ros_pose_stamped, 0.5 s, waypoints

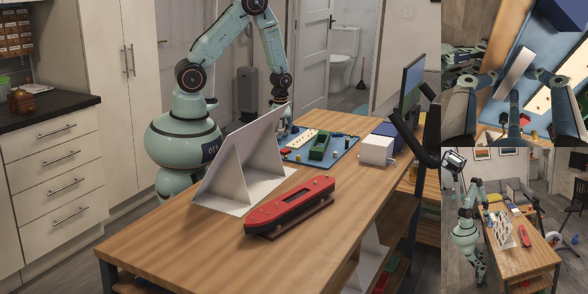R 262 275 28, 0 1 -100, 100 -5 0, 43, tips 0 -30 147, 25 15 146, -26 15 146. Base. Camera 1090 -1441 719, -52 77 -37, 84 55 -2
pose: {position: {x: 0.2617, y: 0.2746, z: 0.0280}, orientation: {x: -0.725, y: -0.688, z: -0.004, w: 0.001}}
gripper: {position: 0.0430}
thumb: {thumb_x: 0.0000, thumb_y: -0.0298, thumb_z: 0.1469}
index: {index_x: 0.0251, index_y: 0.0149, index_z: 0.1462}
middle: {middle_x: -0.0258, middle_y: 0.0146, middle_z: 0.1462}
base: {forward: 0.0000, left: 0.0000, turn_left: 0.000}

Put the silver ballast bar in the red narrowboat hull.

pose: {position: {x: 0.2616, y: 0.2746, z: 0.0280}, orientation: {x: -0.725, y: -0.689, z: -0.004, w: 0.001}}
gripper: {position: 0.0167}
thumb: {thumb_x: 0.0000, thumb_y: -0.0155, thumb_z: 0.1465}
index: {index_x: 0.0176, index_y: 0.0099, index_z: 0.1467}
middle: {middle_x: -0.0179, middle_y: 0.0105, middle_z: 0.1471}
